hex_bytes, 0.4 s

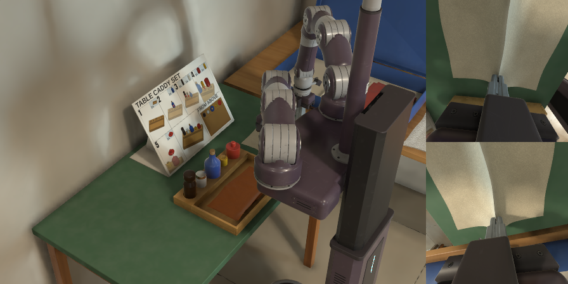R 335 1458 1977, 0 100 0, -77 0 64, 2. L 200 1458 1811, 0 100 0, 77 0 -64, 2. Base. Camera 2293, 0 62 78, 100 1 0

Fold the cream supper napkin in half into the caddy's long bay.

8167FE45D800800800FFF7CE80245D800800800F12800800800
